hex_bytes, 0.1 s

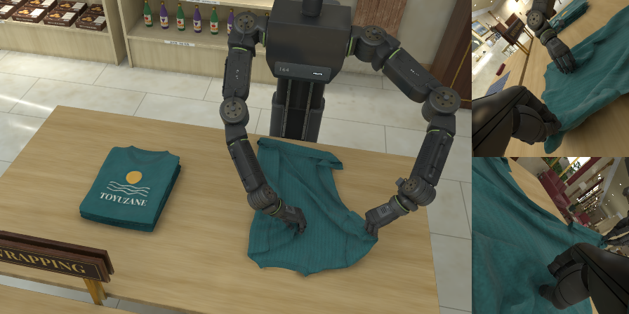R 215 1223 875, 15 98 -12, 98 -14 12, 9, tips 13 30 103, 18 51 106, 2 53 106, -12 53 104, -26 54 94. L 440 1124 802, 0 100 0, 98 0 17, 0, tips 11 -38 104, 18 -40 105, 3 -41 107, -11 -38 102, -24 -40 92. Base. Camera 2055, 1 71 70, 100 -1 0

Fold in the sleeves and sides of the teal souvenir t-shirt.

7FF80F8028008008006998037F480280080080080080080080580C7FA800800800800800800800800800FFF800800800800800800800800800800800800800800800800800800
